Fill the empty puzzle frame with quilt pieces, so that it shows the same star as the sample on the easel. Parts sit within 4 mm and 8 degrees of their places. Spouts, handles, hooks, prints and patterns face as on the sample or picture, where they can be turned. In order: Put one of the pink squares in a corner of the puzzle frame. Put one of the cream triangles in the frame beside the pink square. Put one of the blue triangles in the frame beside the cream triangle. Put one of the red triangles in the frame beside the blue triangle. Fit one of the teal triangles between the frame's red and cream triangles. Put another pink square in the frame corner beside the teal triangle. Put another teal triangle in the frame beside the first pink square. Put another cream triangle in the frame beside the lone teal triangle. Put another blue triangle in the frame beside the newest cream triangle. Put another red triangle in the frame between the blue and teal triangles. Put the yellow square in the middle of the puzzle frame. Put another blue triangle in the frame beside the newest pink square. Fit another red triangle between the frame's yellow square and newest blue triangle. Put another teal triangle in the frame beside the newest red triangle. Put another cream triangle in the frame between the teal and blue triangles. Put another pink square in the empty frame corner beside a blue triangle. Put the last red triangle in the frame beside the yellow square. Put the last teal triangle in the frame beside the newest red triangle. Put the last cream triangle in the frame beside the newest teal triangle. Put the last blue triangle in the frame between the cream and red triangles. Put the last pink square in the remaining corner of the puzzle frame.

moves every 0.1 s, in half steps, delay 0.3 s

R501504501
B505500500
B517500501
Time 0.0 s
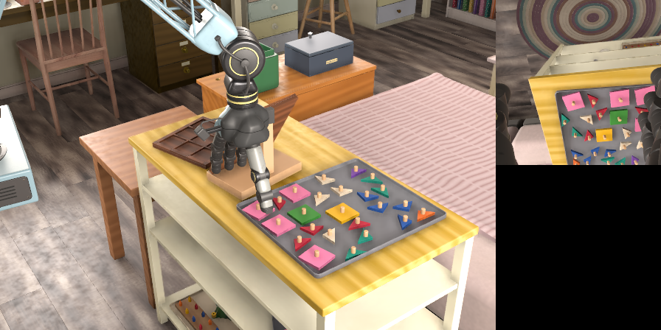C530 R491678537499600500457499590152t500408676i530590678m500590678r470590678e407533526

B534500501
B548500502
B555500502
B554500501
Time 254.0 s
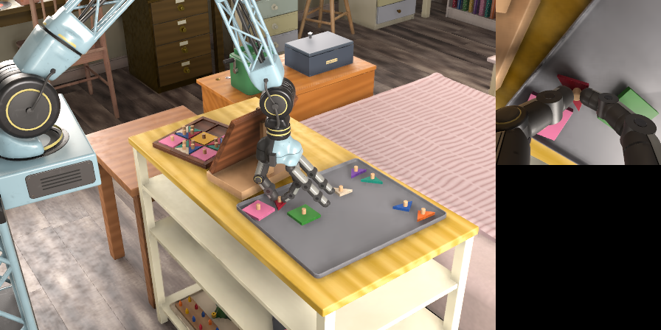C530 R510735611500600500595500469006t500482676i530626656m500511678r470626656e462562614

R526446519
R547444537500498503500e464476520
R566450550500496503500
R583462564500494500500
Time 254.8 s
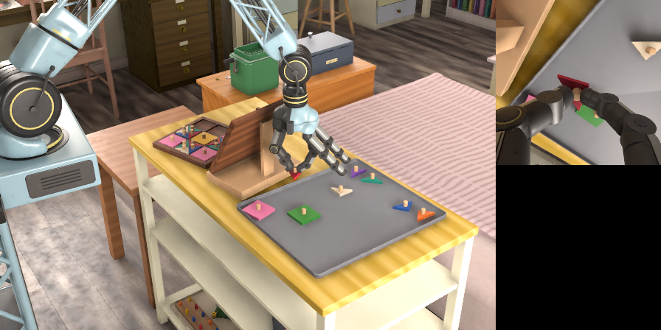C530 R523717621500600500596500472006t500482676i530626656m500511678r470626656e454557619

R567512595500484497500
R551512602501482499500
R537510608501482499500
R516510613501484499500
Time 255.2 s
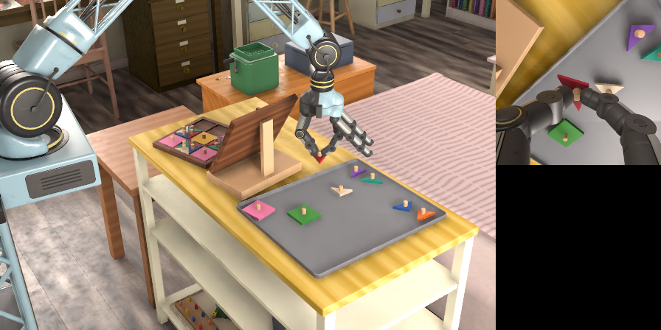C530 R540715637499600499598501480006t500482676i530626656m500511678r470626656e459568626

R493510613501482499500e475518546
R469508607501482499500
R449508598501482499500
R431506586500482500500
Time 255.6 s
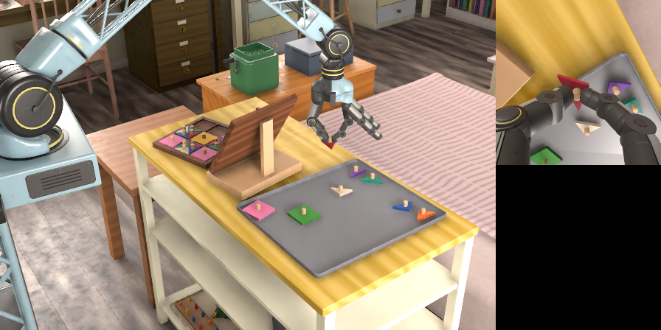C530 R548717659499600499600501493006t500482676i530626656m500511678r470626656e462579634

R416506575500482500500
R405506564500482500500
R399506555500482500500
R398506548501482501500
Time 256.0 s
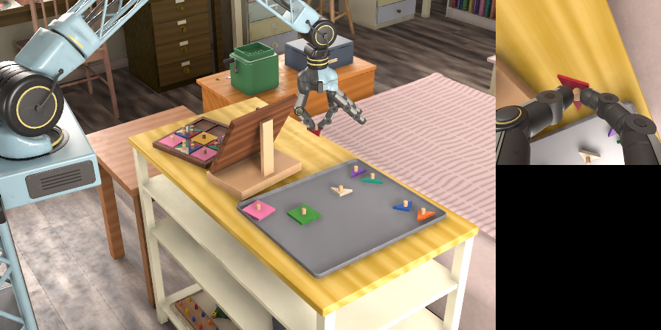C530 R538718679500600500600500506006t500482676i530626656m500511678r470626656e455580643

R395508546501484501500
R396508541500484500500
R393510539499484501500
R393510539499486501500
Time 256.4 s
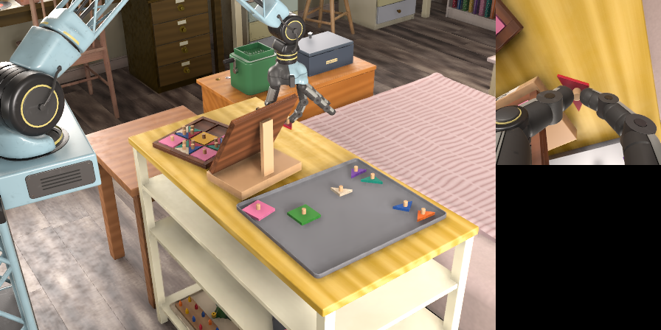C530 R517718691500600500598500519006t500482676i530626656m500511678r470626656e444574648

R395512537499490501500
R395514537501492501500
R397518534500494503500
R409520531e437484519
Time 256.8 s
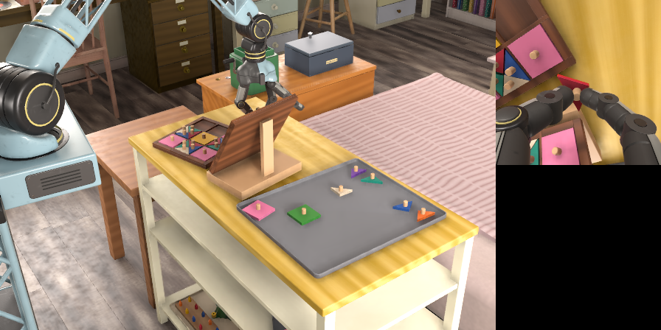C530 R494720699500600500595500530006t500482676i530626656m500511678r470626656e432568652

R421520527
R442522519
R463522512
R482518507
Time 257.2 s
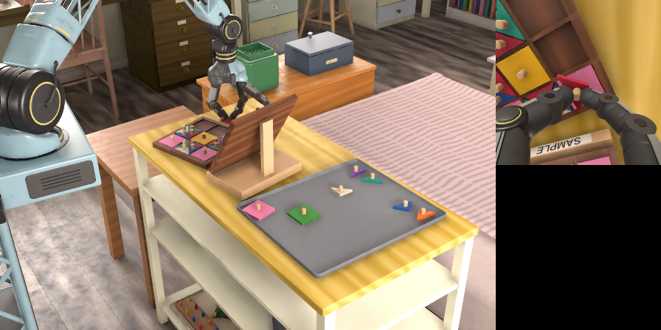C530 R473722706500600500594500534006t500482676i530626656m500511678r470626656e421565656

R493512504
R501508501
hold
hold
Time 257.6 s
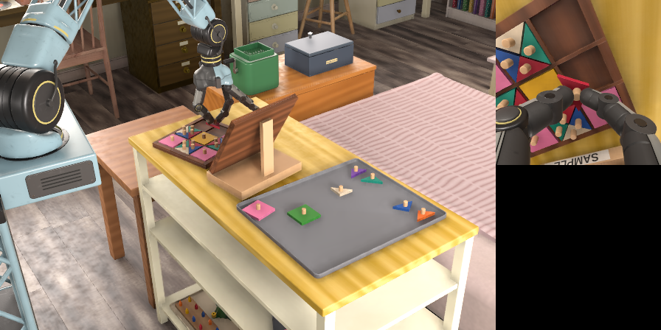C530 R463726709499600500594501534006t500482676i530626656m500511678r470626656e416566659

hold
R501512501501500499500
R501520501
R500524500
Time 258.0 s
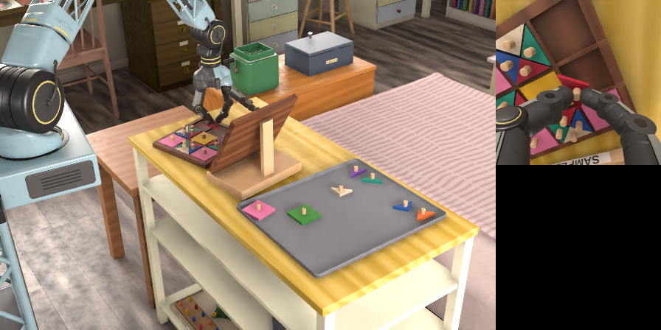C530 R463726709499600500594501534006t500482676i530626656m500511678r470626656e416567659

R501522501
R501520501
R501518501
R503514500
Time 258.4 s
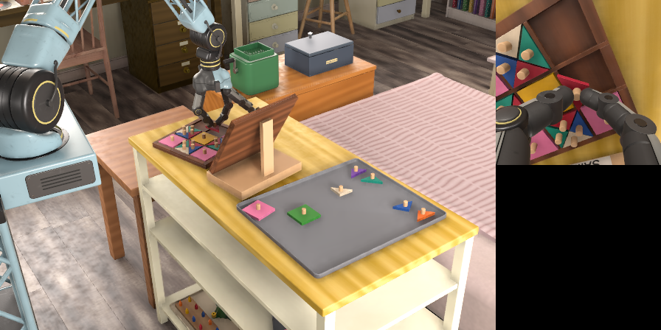C530 R463729709500600500594500534006t500482676i530626656m500511678r470626656e417568660

R503512497
hold
R503508497
hold
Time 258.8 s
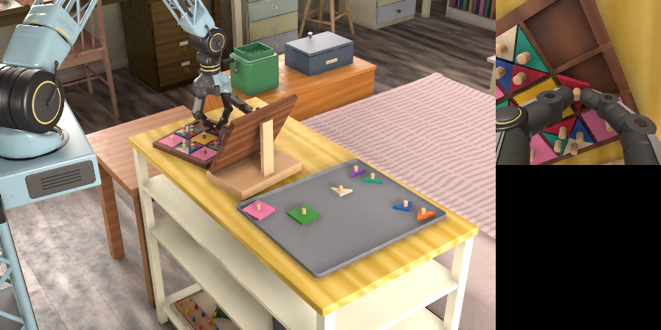C530 R463732709500600500594500534006t500482676i530626656m500511678r470626656e417570661

R501504499
Rt500501499m500499499
Rt500502499m500498499
Rt500494499m500507499
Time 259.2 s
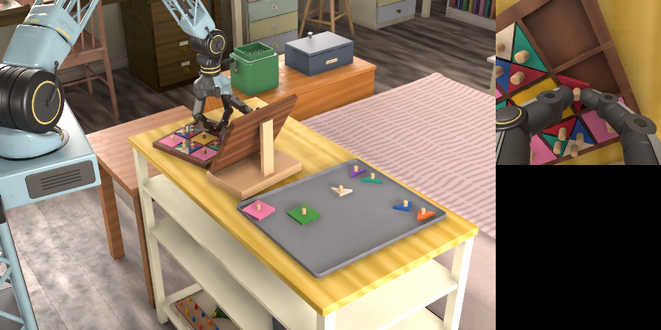C530 R463733709500600500594500534006t500482676i530626656m500511678r470626656e418571662

Rt500489499m500507499
Rt500487499m500507499
Rt500494500m500506500
Rt500502500m500502500
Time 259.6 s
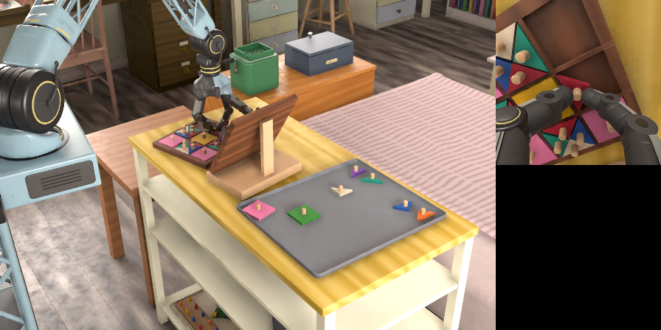C530 R463733709500600500594500534009t500481676i530626656m500514678r470626656e418571661

hold
Rt500505500
hold
hold
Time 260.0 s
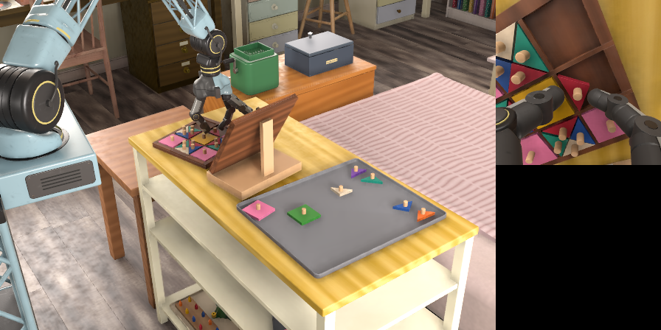C530 R463733709500600500594500534026t500472675i530626656m500521678r470626656e418571661

hold
R501500501
R501494501
R503482500
R504472499
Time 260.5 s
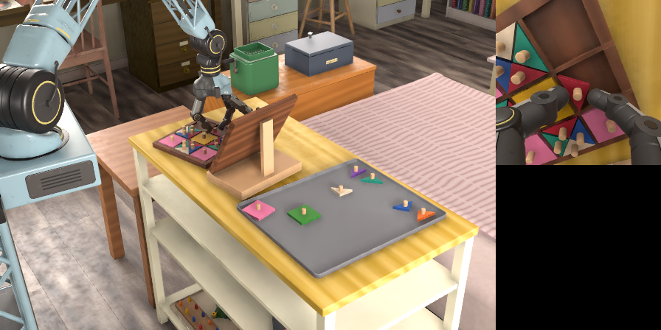C530 R463733709500600500594500534021t500477675i530626656m500521678r470626656e418571661

R511466497
R521468495
R545470488
R568470482
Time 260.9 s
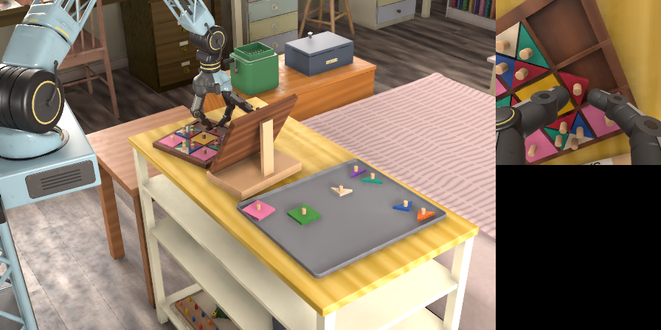C530 R463729708500600500594500534021t500477675i530626656m500521678r470626656e417568660

R590472476500502500500
R601476470499504501500
R607482467499506501500
R610486467500506500500
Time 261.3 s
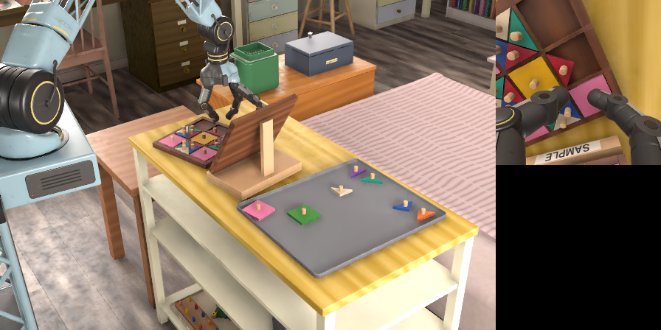C530 R471722706500600500594500534020t500477675i530626656m500521678r470626656e420565656

R608490466500506500500
R608494466500508500500
R607502464500510500500
R607506461501510499500
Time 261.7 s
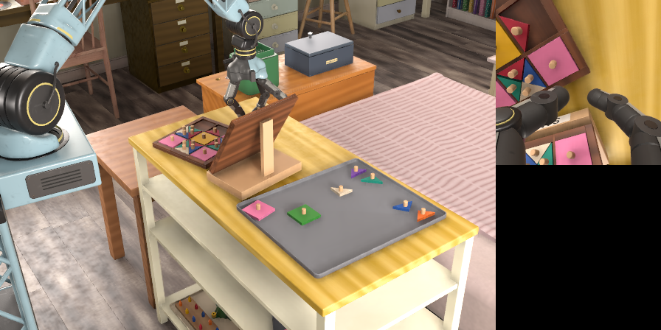C530 R493717700500600500595500531020t500477675i530626656m500521678r470626656e431566651

R604510459500508497500e544520484
R604510456499508499500e542522482
R601508450500510500500e545520477
R599506440501510499500
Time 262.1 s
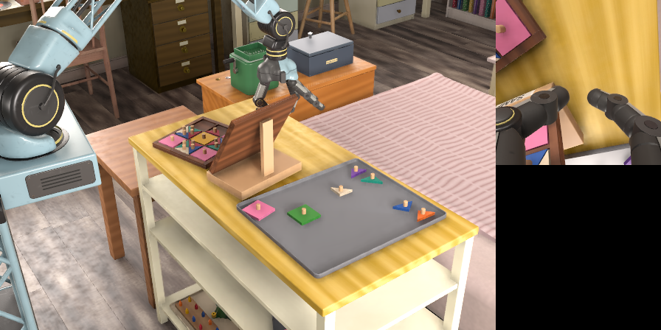C530 R514716692499600500597501525020t500477675i530626656m500521678r470626656e443572647

R592506433501508499500
R585510429500508500500
R581516422500508500500
R578518419500508500500
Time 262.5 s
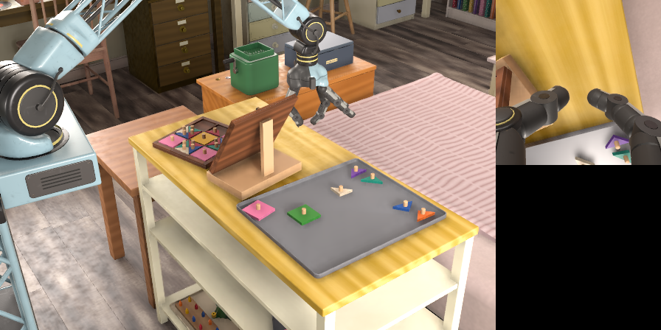C530 R535717682500600500598500518020t500477675i530626656m500521678r470626656e454579643

R573518415500508500500
R571520415500506497500
R569524414500504497500
R565526418
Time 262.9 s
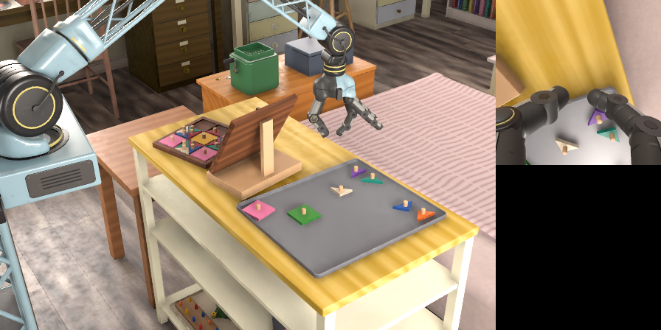C530 R552719666499600500599501513020t500477675i530626656m500521678r470626656e465585635

R560526427500502500500
R548526438
R536524454
R525522468
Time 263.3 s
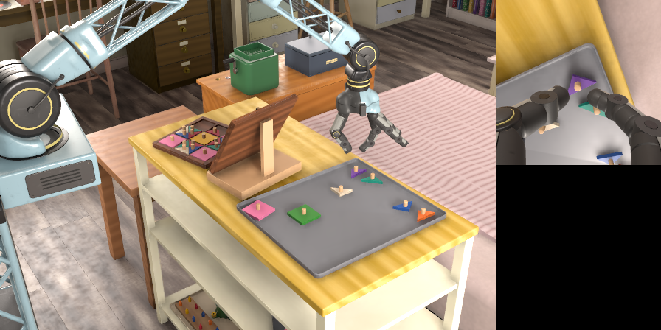C530 R566723648500600500600500509020t500477675i530626656m500521678r470626656e475591625

R517516483
R508510494
hold
hold
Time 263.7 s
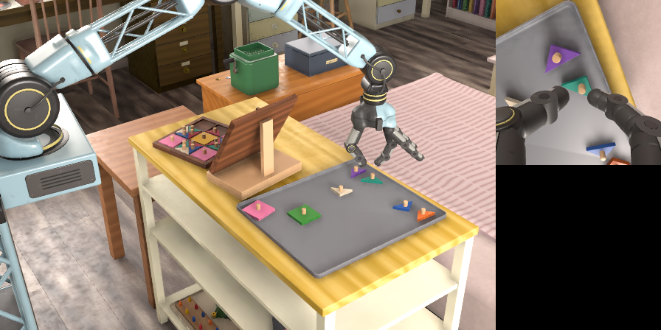C530 R574728638500600500600500509020t500477675i530626656m500521678r470626656e481596619

hold
R504514501e493492507
R506522500
R506530500
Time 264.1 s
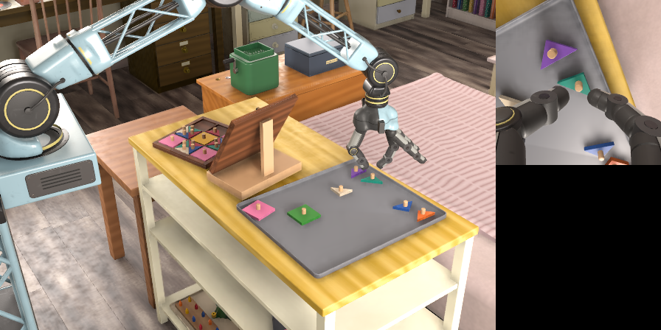C530 R574728637500600500600500509020t500477675i530626656m500521678r470626656e481597619

R504530499
R503526500
R503520503
hold
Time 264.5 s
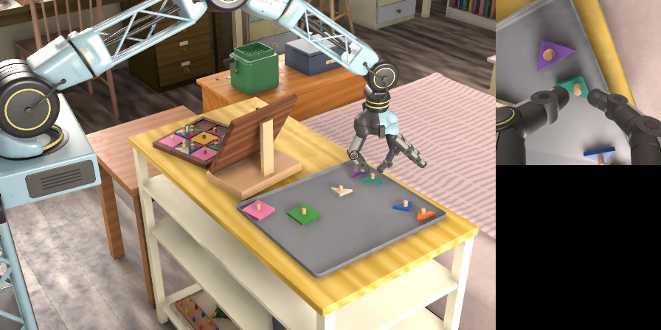C530 R575732637500600500600500509020t500477675i530626656m500521678r470626656e482600620

hold
hold
Rt500506500m500493501
hold
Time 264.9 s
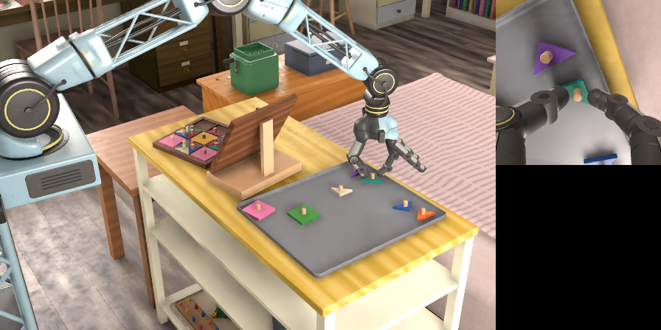C530 R575735637500600500600500509020t500477675i530626656m500521678r470626656e483602620

Rm500492500
Rm500494499
hold
Rt500502501m500493499
Rt500504501m500491499
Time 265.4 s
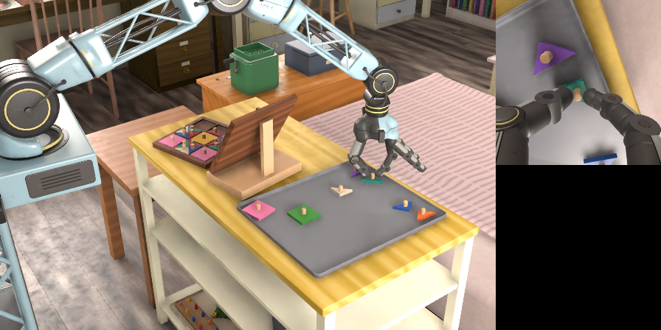C530 R575735637500600500600500509009t500482675i530626656m500515679r470626656e483602620

Rt500505501m500491498
Rt500506500m500490497
Rt500507498m500489495
Rt500507496m500490495
R503508500
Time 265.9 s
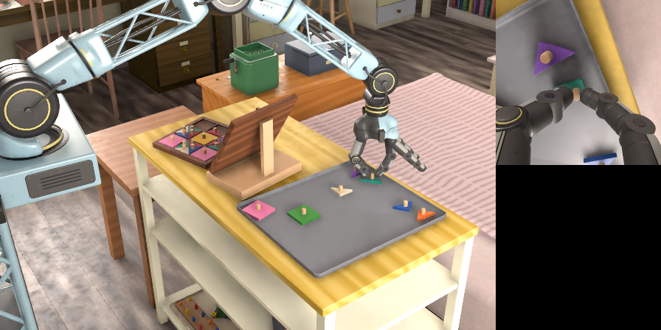C530 R575735637500600500600500509006t500482677i530626656m500512680r470626656e483602620

Rt500490500m500507500
Rt500484500m500509500
Rt500484500m500509500
Rt500492500m500506500
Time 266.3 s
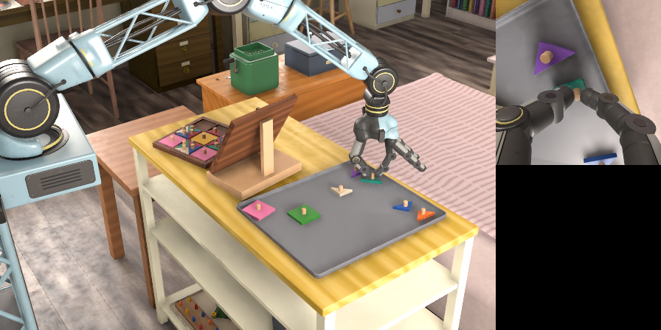C530 R575735637500600500600500509005t500483677i530626656m500512679r470626656e483602620

Rt500500501m500501500
Rt500506500
Rt500509499
Rt500511498
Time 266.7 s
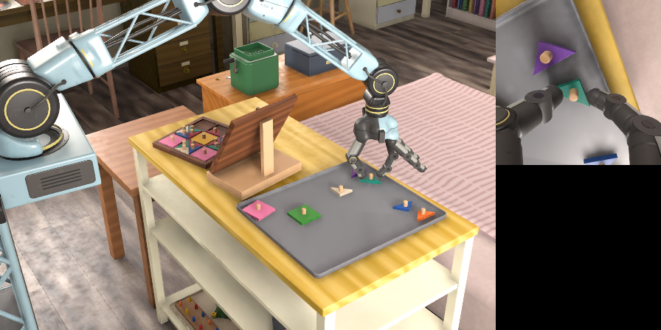C530 R575735637500600500600500509029t500469677i530626656m500521679r470626656e483602620

Rt500505499
Rm500500499
Rt500499500
hold
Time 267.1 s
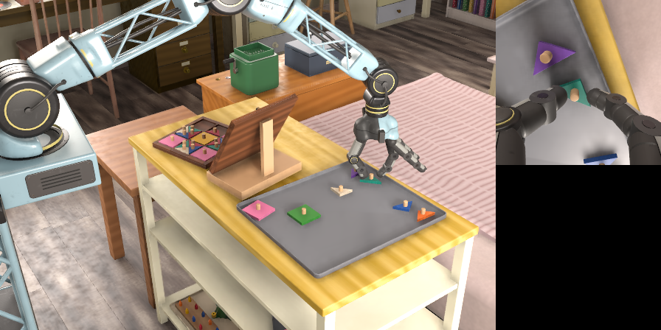C530 R575735637500600500600500509021t500476676i530626656m500520679r470626656e483602620

Rt500499500
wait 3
R501506501
hold
hold
R504504501
Rt500506500m500493501
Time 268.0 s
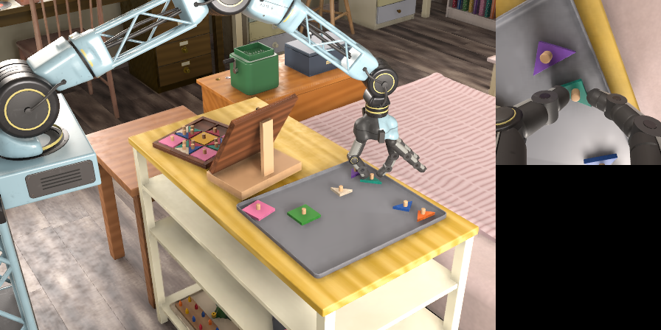C530 R575735637500600500600500509019t500478676i530626656m500520678r470626656e483602620

Rt500508500
Rt500508500m500492500
Rt500508500m500494499
Rt500508499m500490497
Rt500506499m500488496
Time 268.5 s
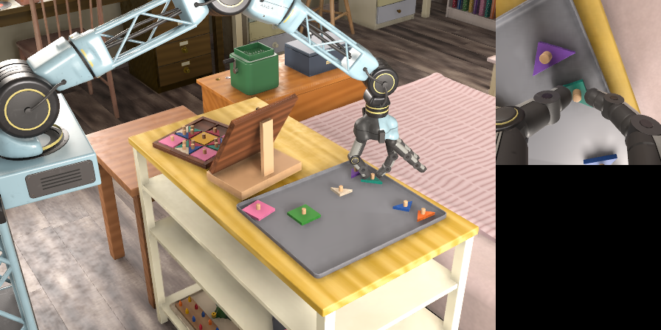C530 R575735637500600500600500509011t500481676i530626656m500516679r470626656e483602620

Rt500504498m500487495
Rt500502497m500486494
Rt500500496m500485494
Rt500499495
hold
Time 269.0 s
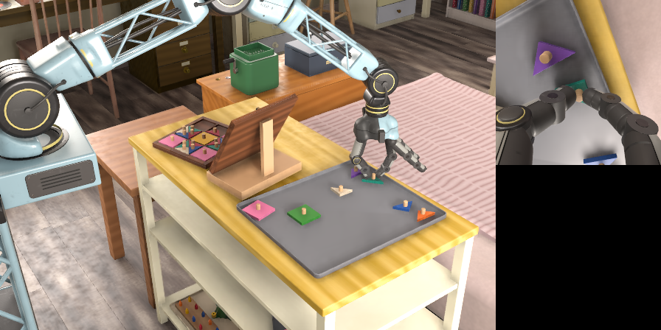C530 R575735637500600500600500509006t500485677i530626656m500514679r470626656e483602620

hold
hold
R501500501
R501494501
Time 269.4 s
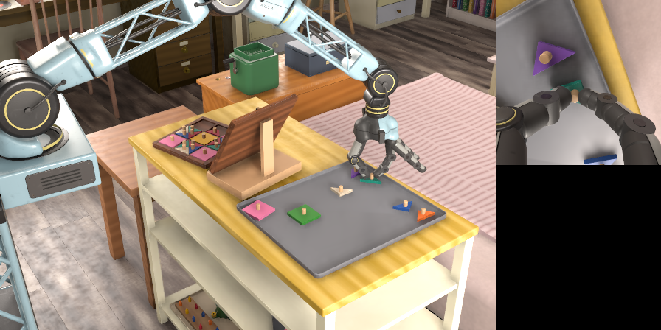C530 R575735637500600500600500509006t500479674i530626656m500509677r470626656e483602620

R503478500
R501464501
R493452513
R484448529
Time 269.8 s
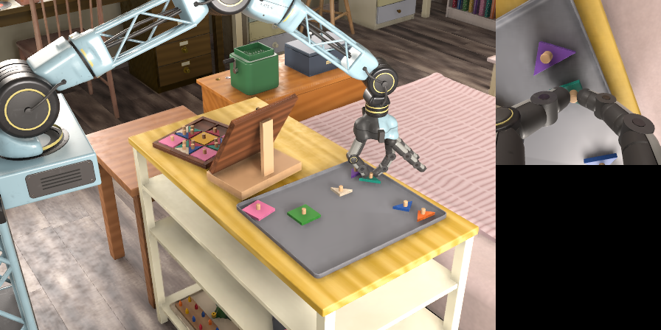C530 R575735637500600500600500509006t500478674i530626656m500508677r470626656e483602620

R467446551499498501500
R453448569499494501500
R442462583499488501500
R438476590500480500500
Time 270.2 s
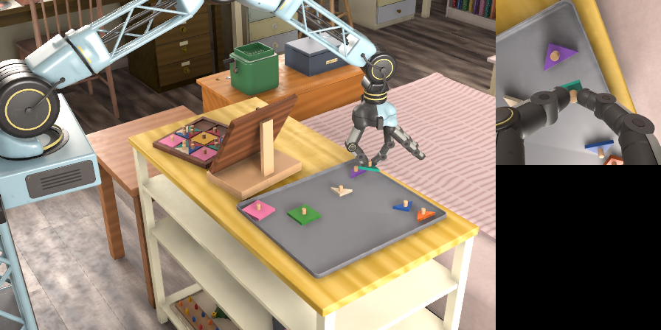C530 R573725639500600500600500509006t500478674i530626656m500508677r470626656e479594621

R437490594500472500500
R432498596500468503500
R431506595500464503500
R431512592499462501500e453476538
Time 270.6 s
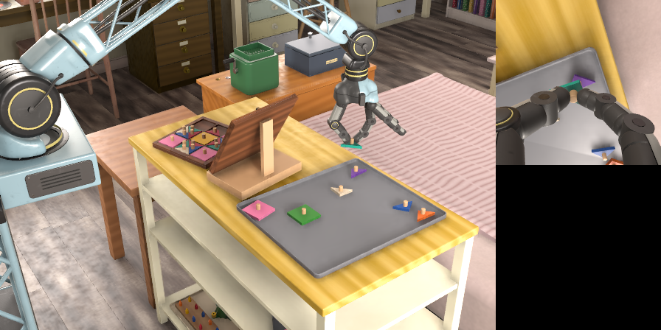C530 R562716655501600500598499517006t500478674i530626656m500508677r470626656e470585628

R428512589500462500500e451474536
R421512585500460500500
R416510578501460501500
R411510569500460503500
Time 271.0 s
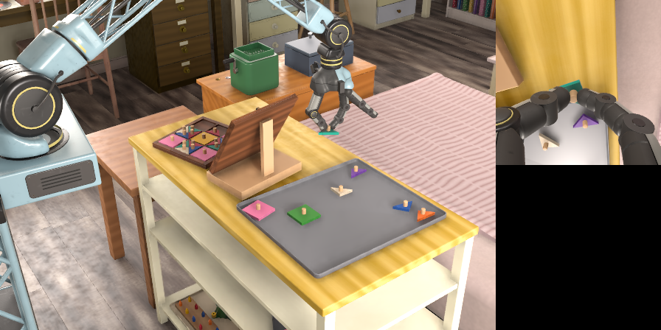C530 R547716674500600500591500541006t500478674i530626656m500508677r470626656e462582636

R403508562499460501500
R399506553500460500500
R393506544500460500500
R393508539500460500500
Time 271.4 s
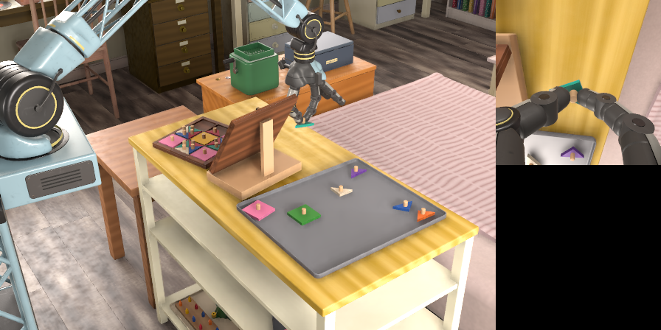C530 R529717690500600500575500566006t500478674i530626656m500508677r470626656e454578642

R392514537500464500500
R393518536501468501500
R393522533499472501500
R397522531499478501500
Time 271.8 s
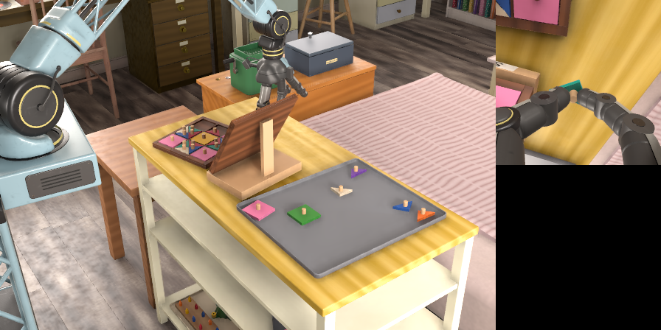C530 R507718700500600500553500585006t500478674i530626656m500508677r470626656e445571645

R406522529499486501500
R420524523501492501500
R441524518e459490519
R459522513e468494516
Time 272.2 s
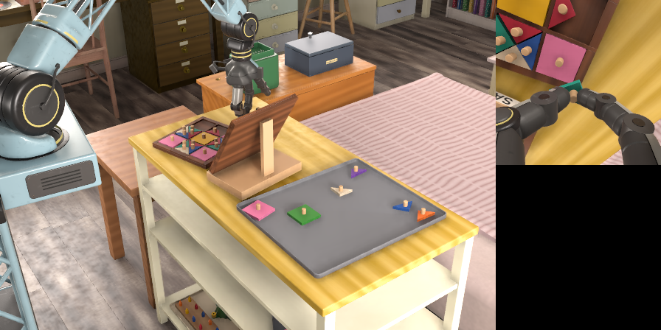C530 R484722707500600500534500594006t500478674i530626656m500508677r470626656e436567649

R478518509499500501500e480496509
hold
R503506500
R501504501
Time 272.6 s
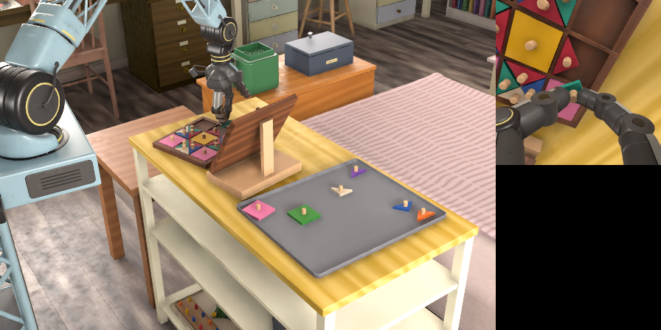C530 R470726711500600501531499595006t500478673i530626656m500508677r470626656e429567653

hold
hold
R503512503501498499500
R501520504500498497500
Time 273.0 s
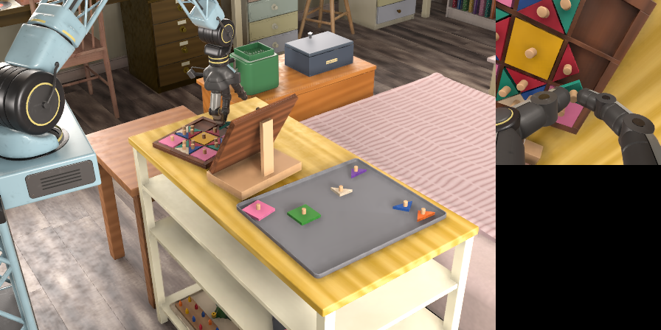C530 R469727711500600500531500595006t500478673i530626656m500508677r470626656e429568654

R500526503500498497500
R500522503500498497500
R503520500500500497500
R503518500
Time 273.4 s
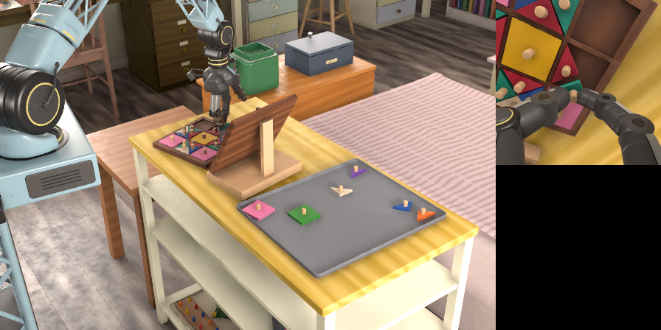C530 R469729711501600500530500595006t500478673i530626656m500508677r470626656e429569655

R503516500
R503512500
R503508500500500503500
R501506499500500506500
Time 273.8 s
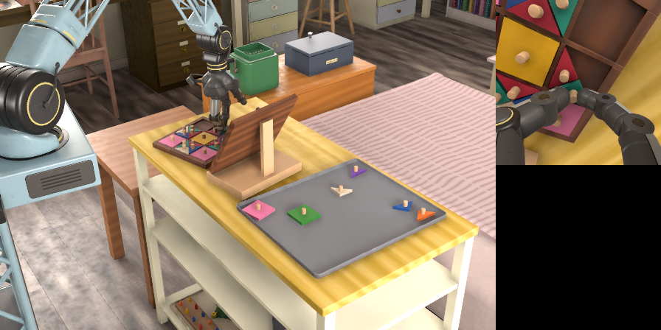C530 R469732711503600500530499595006t500478673i530626656m500508677r470626656e428571657

hold
hold
hold
hold
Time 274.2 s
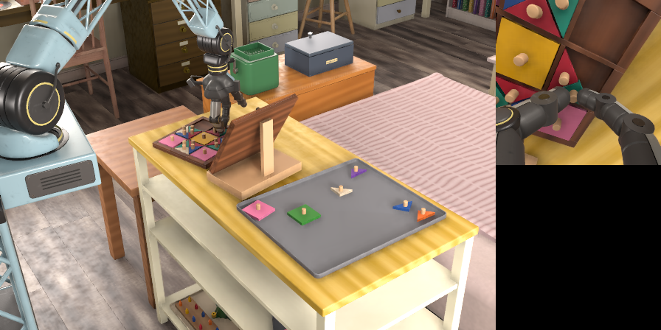C530 R469734711501600500530500595006t500478673i530626656m500508677r470626656e430572656

Rt500498503m500509501
Rt500498505m500507500
Rt500500505m500507499
Rt500499504m500509500
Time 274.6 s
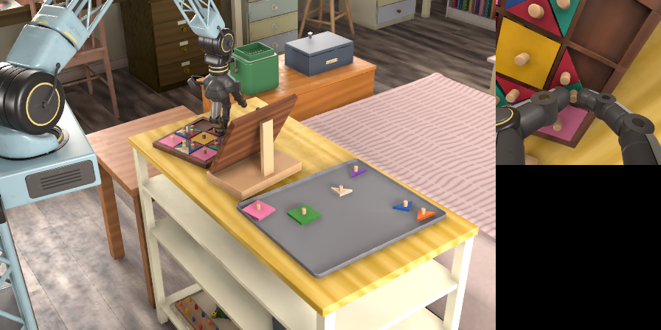C530 R469734711500600500530500595006t500478673i530626656m500508677r470626656e431572656

Rm500507501
Rt500497500m500504502
Rt500496498
Rt500494496
